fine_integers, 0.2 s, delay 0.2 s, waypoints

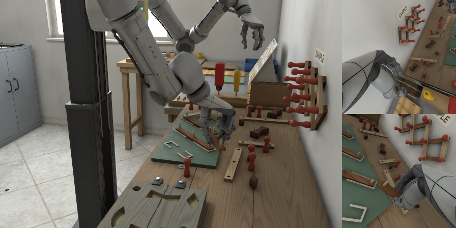R 424 -389 919, 1 -1 -100, 91 42 0, 18, tips 15 31 134, 25 65 135, 6 64 135, -11 46 60. L 564 245 1108, 0 0 -100, -70 71 0, 45, tips 14 -20 134, 26 -82 135, 7 -81 136, -11 -44 71. Camera 413 -1218 1275, -14 94 -33, 99 14 0
42410,-38936,91887,16894,26374,-85,1777,1533,3078,13390,2531,6523,13503,645,6428,13482,-1066,4621,6014,56386,24532,110813,-11944,29042,-5,4544,1353,-1994,13423,2554,-8181,13538,701,-8135,13580,-1060,-4373,7100

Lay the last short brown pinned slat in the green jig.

33736,-34347,90735,15428,27387,29,394,1433,4178,13090,2443,5966,13332,621,5973,13302,-1060,4506,6116,56338,24578,110814,-11952,29040,-30,4544,1385,-1907,13422,2526,-8182,13536,699,-8138,13577,-1060,-4384,7095
